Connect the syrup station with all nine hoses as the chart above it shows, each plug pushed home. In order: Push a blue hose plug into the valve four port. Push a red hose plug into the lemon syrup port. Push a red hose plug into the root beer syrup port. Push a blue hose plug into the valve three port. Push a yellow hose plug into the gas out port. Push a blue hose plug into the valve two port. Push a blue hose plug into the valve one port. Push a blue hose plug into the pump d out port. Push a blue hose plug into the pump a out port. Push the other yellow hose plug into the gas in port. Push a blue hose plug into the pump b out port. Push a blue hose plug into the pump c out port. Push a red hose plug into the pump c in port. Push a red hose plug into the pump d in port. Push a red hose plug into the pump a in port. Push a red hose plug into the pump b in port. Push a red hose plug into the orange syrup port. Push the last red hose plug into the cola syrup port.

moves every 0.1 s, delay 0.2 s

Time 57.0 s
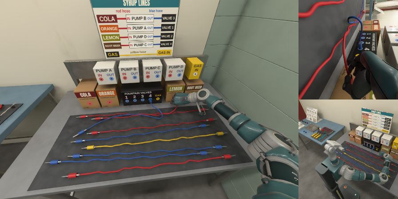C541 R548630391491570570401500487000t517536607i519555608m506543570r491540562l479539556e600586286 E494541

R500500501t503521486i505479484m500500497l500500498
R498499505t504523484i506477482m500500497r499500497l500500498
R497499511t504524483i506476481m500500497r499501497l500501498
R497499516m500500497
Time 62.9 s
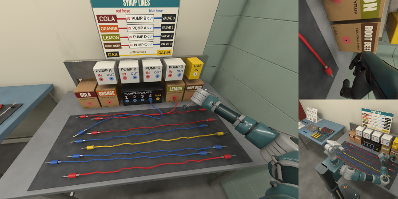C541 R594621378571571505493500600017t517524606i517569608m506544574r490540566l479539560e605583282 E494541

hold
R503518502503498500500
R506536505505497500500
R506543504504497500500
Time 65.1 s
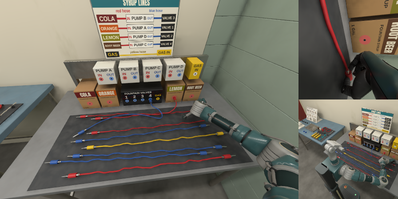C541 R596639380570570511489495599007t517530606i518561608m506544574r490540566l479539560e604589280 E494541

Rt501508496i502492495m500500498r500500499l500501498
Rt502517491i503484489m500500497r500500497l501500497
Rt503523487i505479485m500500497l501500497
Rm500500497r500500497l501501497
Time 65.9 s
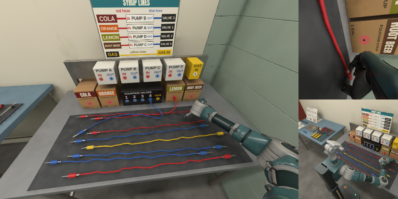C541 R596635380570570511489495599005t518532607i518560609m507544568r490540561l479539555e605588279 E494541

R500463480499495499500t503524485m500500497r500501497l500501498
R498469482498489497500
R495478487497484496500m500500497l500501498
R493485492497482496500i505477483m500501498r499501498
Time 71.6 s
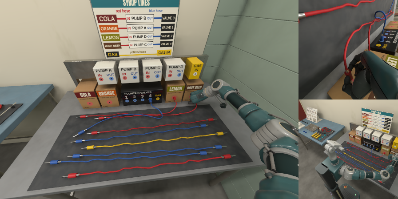C541 R581630395512573567408534479004t517533607i519560609m507545562r490543555l478542550e600576291 E494541

R499500496
R499500494
R500500494
hold
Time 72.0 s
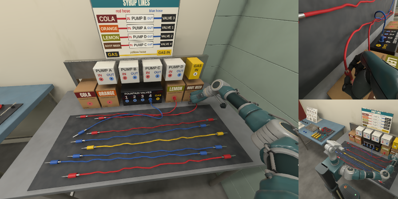C541 R581630394512573567408534479005t517533607i518560609m507545562r490543555l478542550e601576290 E494541

hold
hold
hold
hold
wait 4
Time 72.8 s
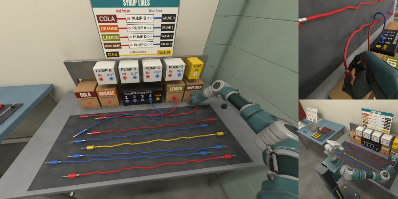C541 R581630394512573567408534479005t517533607i518560609m507545562r490543555l478542550e602576289 E494541

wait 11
Rt502522486i505476480
hold
hold
hold
hold
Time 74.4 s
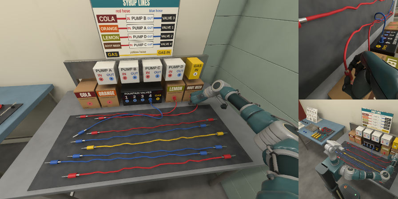C541 R581630394512573567408534479004t517533607i519560609m507545562r490543555l478542550e602576289 E494541

hold
hold
hold
hold
hold
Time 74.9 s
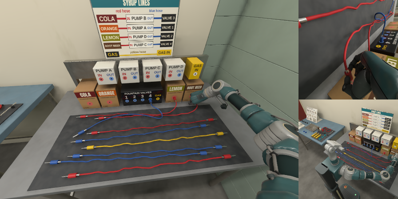C541 R581630394512573567408534479004t517533607i519560609m507545562r490543555l478542550e602576289 E494541

hold
hold
hold
R501499498501505501500
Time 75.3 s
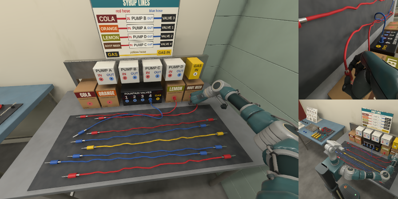C541 R581630394512573567408534479004t517533606i519560609m507545562r490543555l478542550e602576289 E494541

R503497498502509501500t502521488i505476480
R503497498502507500500
hold
hold
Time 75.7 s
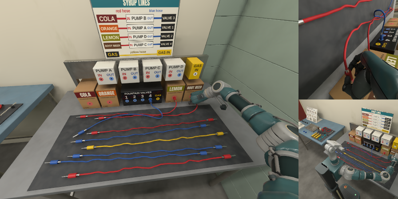C541 R583629394517572567407534488004t517533606i518560609m507545562r490543555l478542550e604576287 E494541

R499501499500500500500
hold
R499500499
R499500500
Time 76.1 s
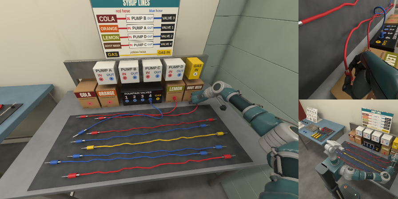C541 R583629394518572567407534488004t517533606i518560609m507545562r490543555l478542550e604576287 E494541

R498501501
R498501501499501499500
R498501502
R498501502
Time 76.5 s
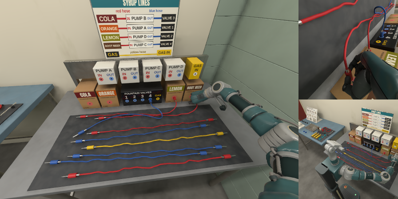C541 R582629394518572567407534488004t517533606i518560609m507545562r490543555l478542550e603576288 E494541

R498502502t503520489i506476479
R499500503
R499499504
R499499504
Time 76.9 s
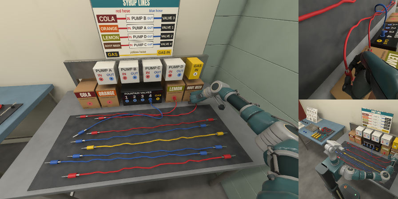C541 R582630396519573566407534489004t517533605i518560609m507545562r490543555l478542550e602577289 E494541

R499500498
R500499498
hold
hold
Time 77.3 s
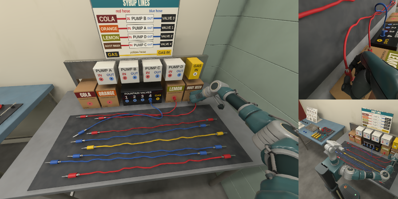C541 R582630396519573566407534489004t519533606i518559608m507545562r490543555l478542550e602577289 E494541

hold
hold
hold
hold
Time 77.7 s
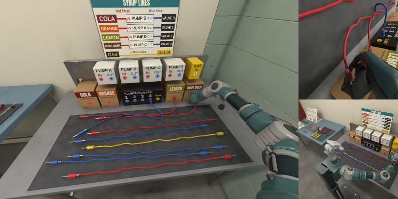C541 R582630396519573566407534489004t519533606i518559608m507545562r490543555l478542550e602577289 E494541

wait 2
R500500494
R500500490
R500500492
hold
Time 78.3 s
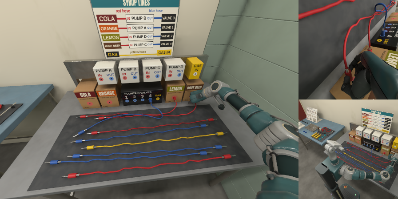C541 R582630394519573566407534489004t519533606i518559608m507545562r490543555l478542550e603576287 E494541

hold
hold
hold
Rt500521489
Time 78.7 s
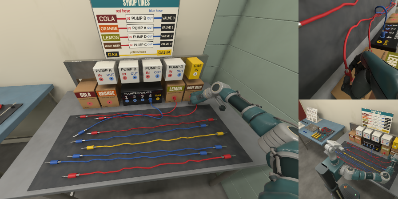C541 R582630393519573566407534489004t519533606i518559608m507545562r490543555l478542550e604576287 E494541

hold
hold
hold
hold
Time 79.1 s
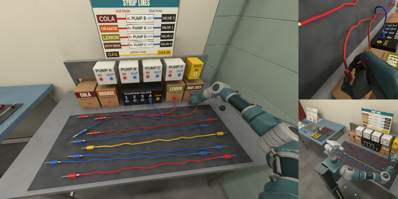C541 R582630393519573566407534489004t519532606i518559608m507545562r490543555l478542550e604576287 E494541

hold
hold
hold
hold
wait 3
